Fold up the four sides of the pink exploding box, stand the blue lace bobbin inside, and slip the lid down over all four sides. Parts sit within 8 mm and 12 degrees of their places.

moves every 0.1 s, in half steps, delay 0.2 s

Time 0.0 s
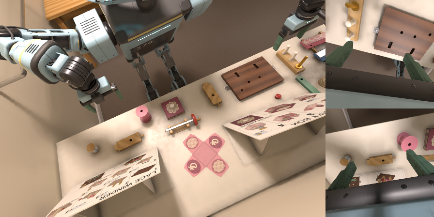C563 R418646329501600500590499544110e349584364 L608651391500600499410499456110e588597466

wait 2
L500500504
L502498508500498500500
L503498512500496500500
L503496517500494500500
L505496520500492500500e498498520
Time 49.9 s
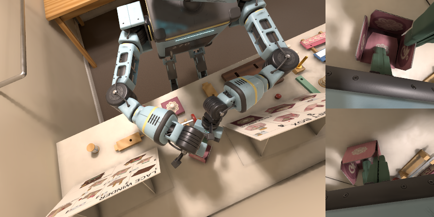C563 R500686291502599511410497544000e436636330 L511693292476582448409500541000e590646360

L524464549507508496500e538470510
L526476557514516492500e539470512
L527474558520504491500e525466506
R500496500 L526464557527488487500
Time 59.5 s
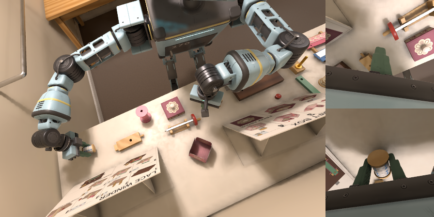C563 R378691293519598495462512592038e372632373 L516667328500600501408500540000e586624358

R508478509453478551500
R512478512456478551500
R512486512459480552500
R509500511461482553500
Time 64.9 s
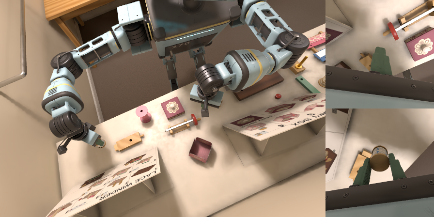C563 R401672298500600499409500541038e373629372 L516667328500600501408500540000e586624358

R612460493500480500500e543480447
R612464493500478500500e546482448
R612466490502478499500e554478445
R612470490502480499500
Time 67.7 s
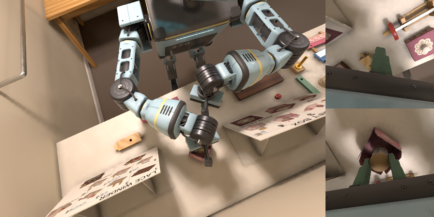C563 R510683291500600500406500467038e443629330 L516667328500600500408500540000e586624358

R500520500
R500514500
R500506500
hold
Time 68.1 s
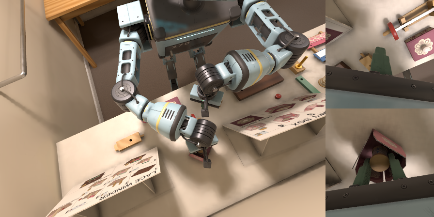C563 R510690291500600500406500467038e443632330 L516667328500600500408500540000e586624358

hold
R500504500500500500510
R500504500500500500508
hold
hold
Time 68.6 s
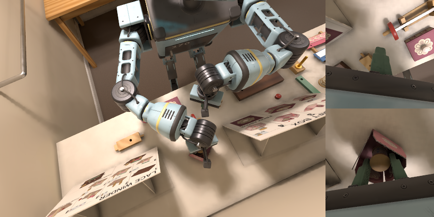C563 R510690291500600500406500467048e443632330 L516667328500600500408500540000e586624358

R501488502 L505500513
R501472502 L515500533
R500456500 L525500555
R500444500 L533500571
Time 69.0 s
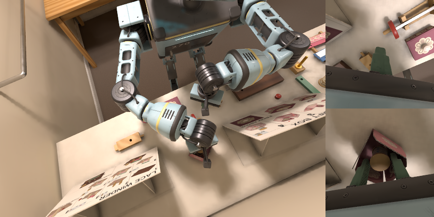C563 R510689291500600500406500467046e443632330 L517667330500600500408500540000e587624359

R491442519500496500500 L533500571500500500500
R473450553501488502500e454474504 L526500557
R457462581501480502503e429478509 L515500538
R448480598502472499500e418486514
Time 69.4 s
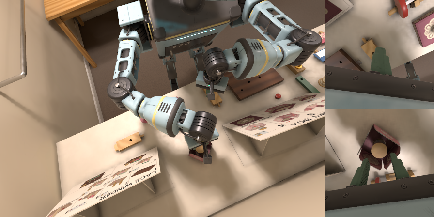C563 R508677294500600500406500465046e441627330 L523667344500600500408500540000e596626361

R443494605502468499500 L502500503
R441504609503468501500
R444506610503468501500
R445514608501466502500
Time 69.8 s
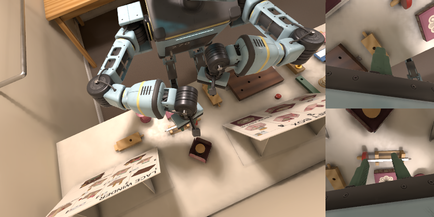C563 R497673315500600499416500446049e424624333 L525667348500600500408500540000e599626362

R447524603501466502503e441510525
R453532590503468501500e451512524
R464538570503470501500e464516518 Le498490501
R479538543503476501500 L499500498
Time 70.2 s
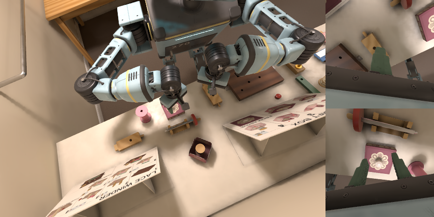C563 R485676337500600499432499427052e409626338 L525667348500600500408500540000e599626362

R491528519503484501500
R497514506
hold
hold
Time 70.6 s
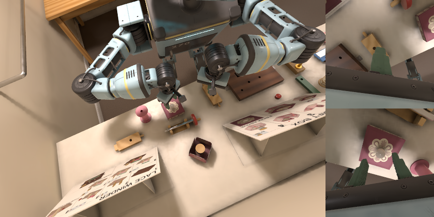C563 R481683345500600500444500417052e403630341 L525667348500600500408500540000e599625362

R501520495
R504538491
R503538494
R502528499
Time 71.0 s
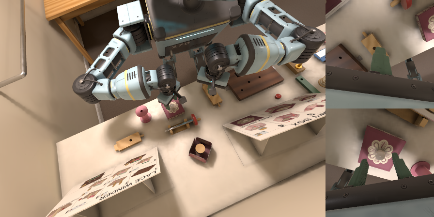C563 R481686344500600500444500417052e403631341 L525667348500600500408500540000e599625362

R500516500
hold
hold
R500500500
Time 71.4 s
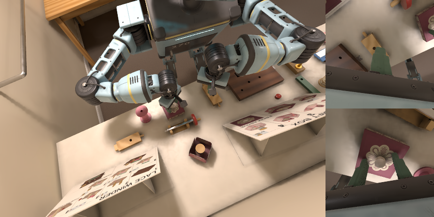C563 R481691344500600500444500417052e404635341 L525667348500600500408500540000e599625362

R500500500499500498461
hold
R500500500500500500500
hold
hold
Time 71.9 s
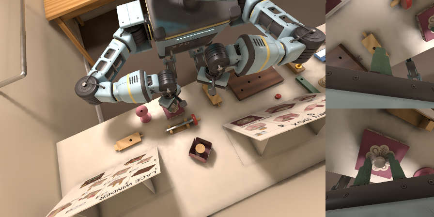C563 R481691344500600500444500417030e403635341 L525667348500600500408500540000e599625362

hold
R500498500
R500484500
R500470500500504500500
R502466499500520500500
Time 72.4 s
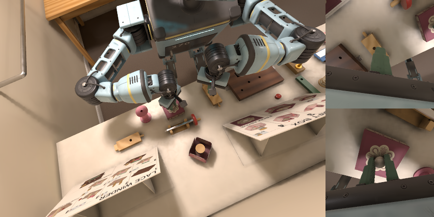C563 R481690344500600500444500417021e403635341 L525667348500600500408500540000e599625362

R504464495500542500500
R510456485500564500500e510472494
R515450475500580500500e514464492
R521448465500586500500
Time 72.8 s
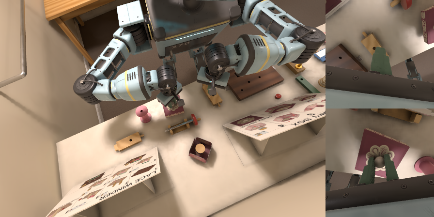C563 R482682343500600500426500432021e404631341 L525667348500600500408500540000e599625362

R528448456500588500500
R530454452500588500500
R532458449497588499500e534468487
R535462445497588499500
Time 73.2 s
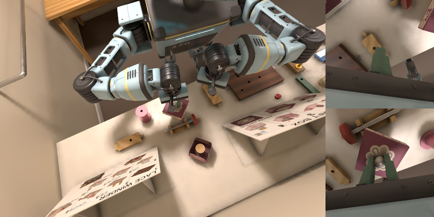C563 R487671335500600501400500492021e409624338 L525667348500600500408500540000e599625362

R537466444500590500500
R537478441500590500500
R536488442497588499500e542484489
R530502452497588499500e533488492
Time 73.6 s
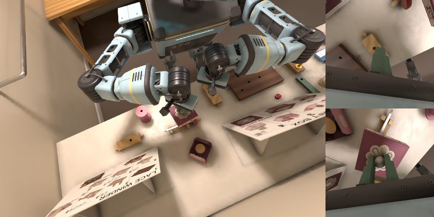C563 R495663323500600501417499556021e418619335 L525667348500600500408500540000e599625362

R523516464499586498500e526496494
R512526477499572498500
R506524490499552498500
R501514497500530500500
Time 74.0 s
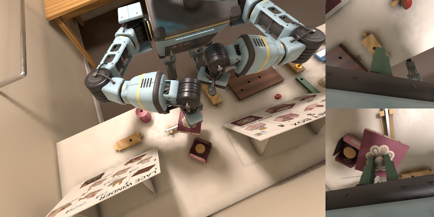C563 R501665313500600500468500595021e426617333 L525667348500600500408500540000e599625362

hold
hold
R510500478
R520504451
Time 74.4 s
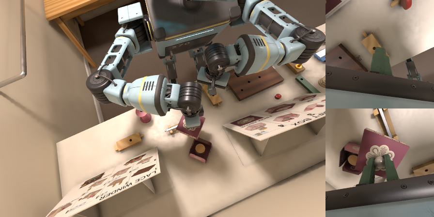C563 R501667312500600500487500599021e426618333 L525667348500600500408500540000e599625362

R529510427
R533516414e564504490
R531520422
R523520440497502499500
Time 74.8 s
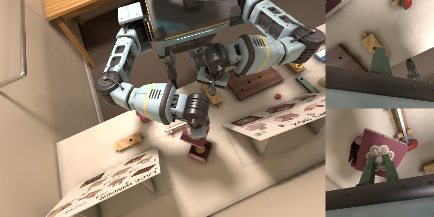C563 R506669300500600501486499599021e433619332 L525667348500600500408500540000e599625362

R511524468
R503524489
R502524499
R500522500
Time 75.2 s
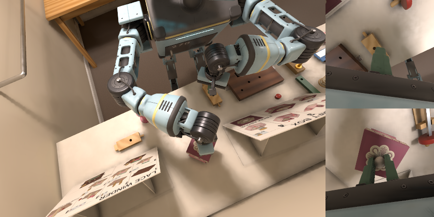C563 R510674290500600500487500599021e444621331 L525667348500600500408500540000e599625362

R500520500
R500516500
R500510500
R501506502
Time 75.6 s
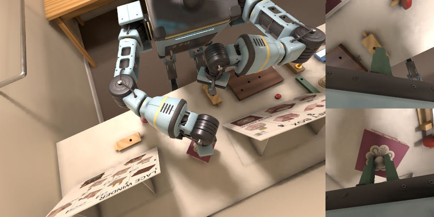C563 R510679290500600500487500599021e444624330 L525667348500600500408500540000e599625363

hold
R500502500
hold
hold
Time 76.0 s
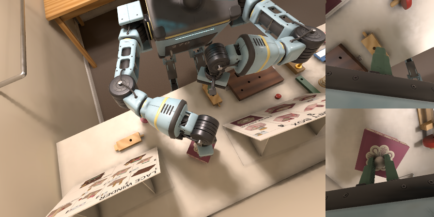C563 R510680290500600500487500599021e444625330 L525667348500600500408500540000e599625363

R500502500500500500519
hold
hold
hold
R500496500
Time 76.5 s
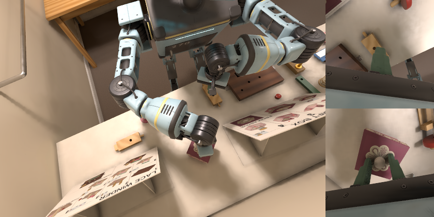C563 R510680290500600500487499599040e444625330 L525667348500600500408500540000e599625363

R500486500
R500472500
R500460500
R498452504500500500510
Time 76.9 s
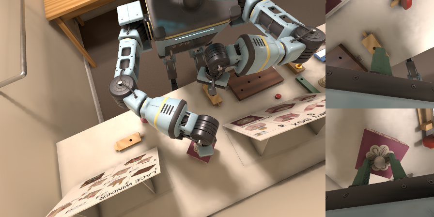C563 R510679290500600500487500599040e444624330 L525667348500600500408500540000e599625363

R477438516e473464505
R453426530500500500517e442458511
R430426546e417464516
R420432554500500500510e408472521
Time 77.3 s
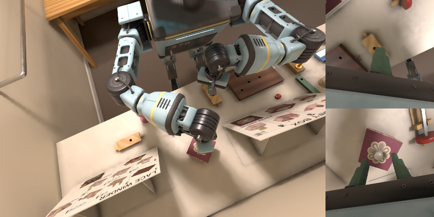C563 R508668291500600500487500599050e441619331 L525667348500600500408500540000e599625362

R431448548e423478522
R449466535e446488518
R473484518e471496510
Re495494503
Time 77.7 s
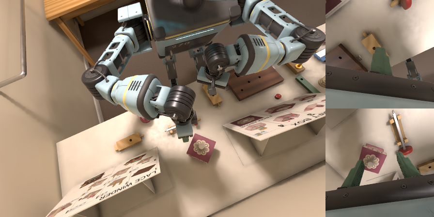C563 R493653301500600499487501599070e424612335 L524667348500600500408500540000e599625362

hold
hold
hold
hold
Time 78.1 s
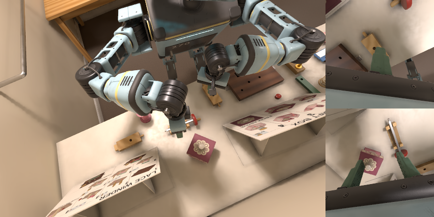C563 R489651303500600500487500599070e420611336 L525667348500600500408500540000e599625362

L500500500500500500540
L500500500500500500540
L500500500500500500540
L500500500500500500540
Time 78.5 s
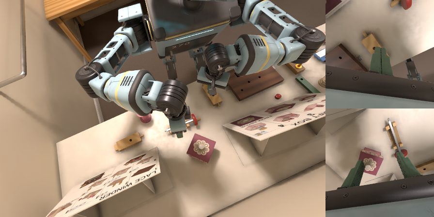C563 R489651303500600500487500599070e420611336 L525667348500600500408500540007e599625362

L500500500500500500540
L500500500500500500527
hold
hold
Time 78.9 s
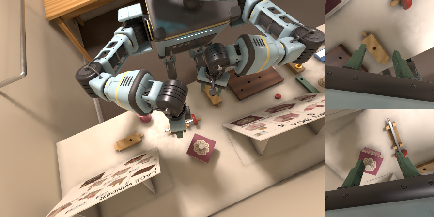C563 R489651303500600500487500599070e420611336 L525667348500600500408500540065e599625362

hold
hold
hold
hold
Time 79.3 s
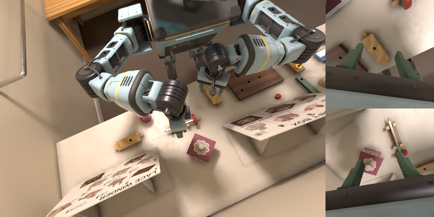C563 R489651303500600500487500599070e420611336 L525667348500600500408500540070e599625362

hold
hold
hold
hold
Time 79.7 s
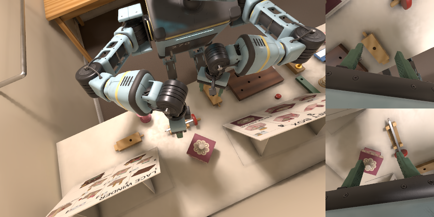C563 R489651303500600500487500599070e420611336 L525667348500600500408500540070e599625362

done
